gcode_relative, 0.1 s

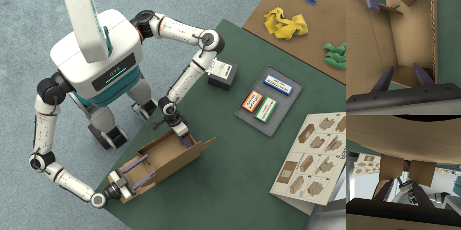R 480 -108 887, 6 100 -2, -100 6 -1, 64. L 516 69 846, 55 -3 -84, -83 11 -55, 70. Base. Camera 773 -207 2346, -26 20 -94, 64 77 -1

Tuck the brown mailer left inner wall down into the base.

T1 G91 G1 X0.0 Y0.0 Z0.0 A0.0 B0.0 C0.0 S66.2
T2 G91 G1 X0.7 Y5.3 Z-0.1 A0.0 B0.0 C0.0 S70.2
